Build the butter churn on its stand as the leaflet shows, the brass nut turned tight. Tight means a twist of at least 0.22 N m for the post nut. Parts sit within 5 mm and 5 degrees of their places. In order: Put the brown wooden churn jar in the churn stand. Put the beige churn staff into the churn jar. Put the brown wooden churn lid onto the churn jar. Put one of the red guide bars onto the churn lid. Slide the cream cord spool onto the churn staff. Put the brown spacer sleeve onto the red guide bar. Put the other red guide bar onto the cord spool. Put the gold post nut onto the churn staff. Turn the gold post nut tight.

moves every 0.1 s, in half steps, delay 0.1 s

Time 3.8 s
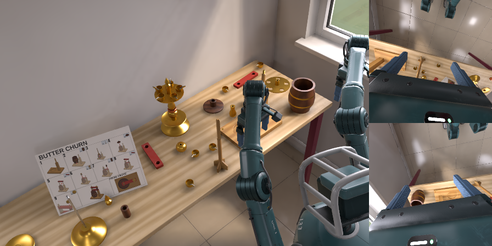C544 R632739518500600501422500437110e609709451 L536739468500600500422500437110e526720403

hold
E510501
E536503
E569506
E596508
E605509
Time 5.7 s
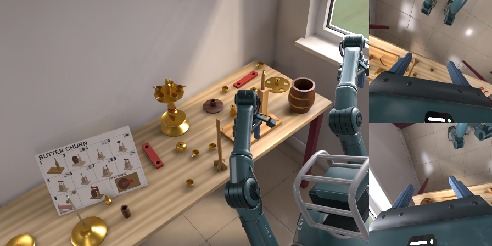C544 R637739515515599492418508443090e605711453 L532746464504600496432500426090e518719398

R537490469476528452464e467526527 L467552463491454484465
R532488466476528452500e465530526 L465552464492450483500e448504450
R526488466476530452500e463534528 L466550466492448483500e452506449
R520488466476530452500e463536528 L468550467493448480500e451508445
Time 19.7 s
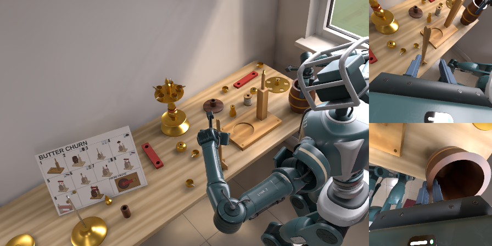C544 R617810598500600500535500594011e690751585 L507770502521571567595500470046e507738391

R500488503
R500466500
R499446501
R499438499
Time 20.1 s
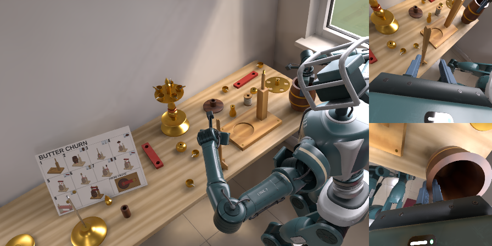C544 R617806598501600500535500594010e690751585 L507770502521571567595500470046e507738391

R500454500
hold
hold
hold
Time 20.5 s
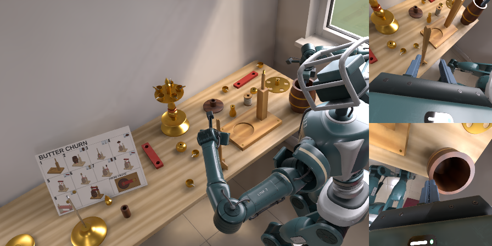C544 R617798598501600501535499594000e690750585 L507770502521571567595500470046e507738391

hold
hold
R504500501500500500540
R509498502500500500540
R507498501499500501540
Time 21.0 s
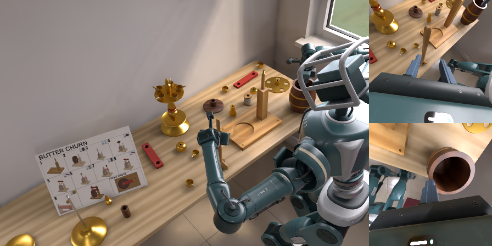C544 R617799598501600501535499594002e690750585 L507770502521571567595500470046e507738391

R503500500500500500539
hold
R500500500500500500500
R500500500
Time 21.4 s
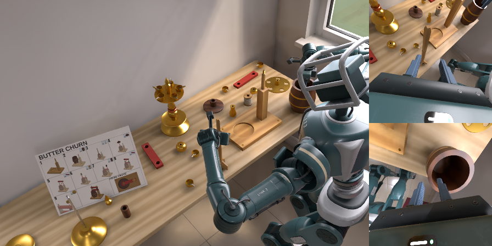C544 R618798598501600500535499594038e691750585 L507770502521571567595500470046e507738391

hold
hold
R499514501
R499530501
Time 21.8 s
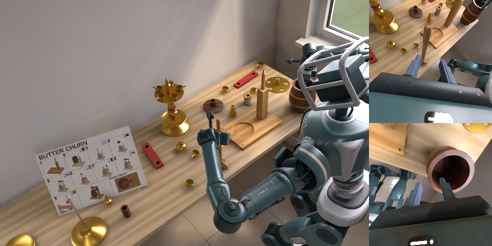C544 R618799598500600500535500594045e691750584 L507770502521571567595500470046e507738391

R500542500
R500542500
R500538500
R500532500
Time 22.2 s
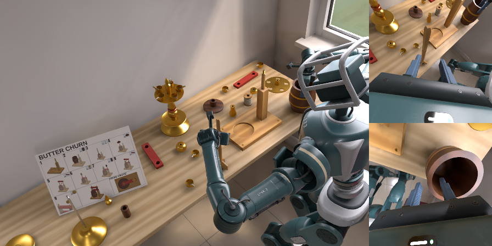C544 R618806598500600500535500594045e691750584 L507770502521571567595500470046e507738391

R499518499
R500506500
hold
R500500500
hold
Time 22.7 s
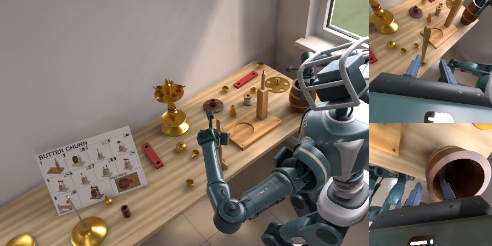C544 R618810598500600500535500594045e691751584 L507770502521571567595500470046e507738391

hold
R500500500500500500460
R500500500500500500460
R500500500500500500460
R500500500500500500463
hold
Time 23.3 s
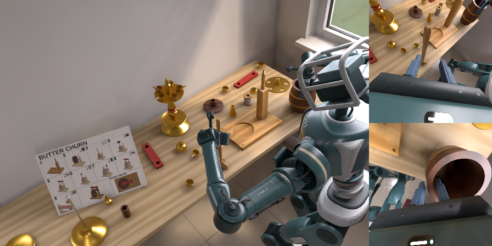C544 R618810598500600500535500594023e691751585 L507770502521571567595500470046e507738391

hold
hold
hold
R501488501
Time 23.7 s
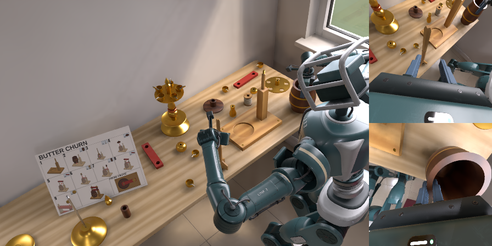C544 R617810598500600500535500594011e691751585 L507770502521571567595500470046e507738391

R501466501
R499446501
R500442500
R500452500
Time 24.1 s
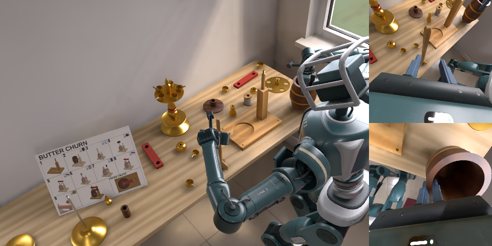C544 R618803598500600499535500594010e691750584 L507770502521571567595500470046e507738391

hold
hold
hold
hold
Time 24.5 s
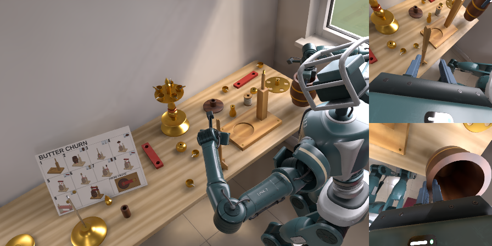C544 R618799598500600499535501594010e691750584 L507770502521571567595500470046e507738391

R489476485
R479456464
R460450437503496500500
R449460416501494499500
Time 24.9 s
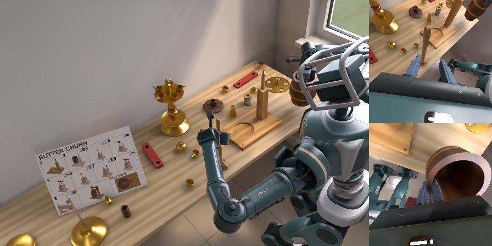C544 R616795595500600499536500593010e689750586 L507770502521571567595500470046e507738391

R442466406500492500500
R442470404500492500500e418496539 Le500500500
R442472404500492500500e407490540
R442472404500492500500e393490535
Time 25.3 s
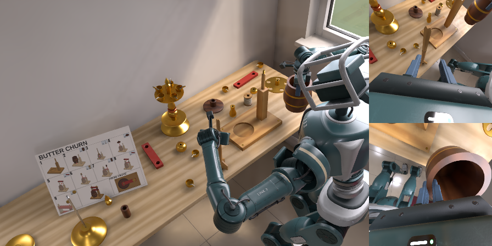C544 R603787574501600499530500595010e675750593 L507770502521571567595500470046e507738391

R439472404499492501500e382488525 Le500500500
R438474405499492501500e376478517
R431476410500490500500e370462506
R424480417500490500500e372458494
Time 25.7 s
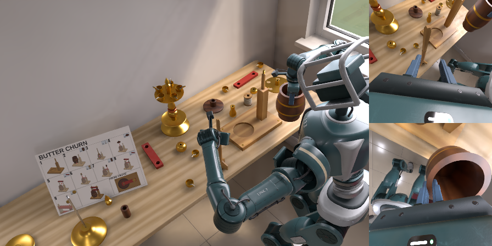C544 R590782555500600498525502597010e651747599 L507770502521571567595500470046e507738391

R412490430500490500500e375470483
R403500449500492500500
R396514481500492500500
R396528510499492501500
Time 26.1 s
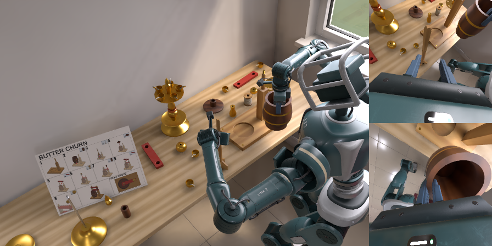C544 R571781542501600498518502598010e625742596 L507770502521571567596500470046e507738391

R401538537499492501500
R406542552500494500500
R411546559501494501500
R415548561501494501500
